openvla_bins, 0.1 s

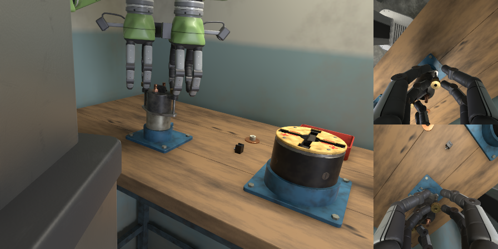R -9 -80 630, -8 94 33, 19 34 -92, 18, tips 18 -18 146, 18 17 146, -18 19 146, -18 -19 146. L -115 -101 667, -8 94 33, -19 -34 92, 21, tips 18 19 146, 18 -18 146, -18 -19 146, -18 19 147. Camera 274, 7 -94 -34

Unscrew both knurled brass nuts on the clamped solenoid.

127 129 125 125 167 142 51 128 128 128 128 128 128 128 128 128 128 127 128 129 127 131 125 167 141 51 128 128 128 128 128 128 128 127 128 128 129 128
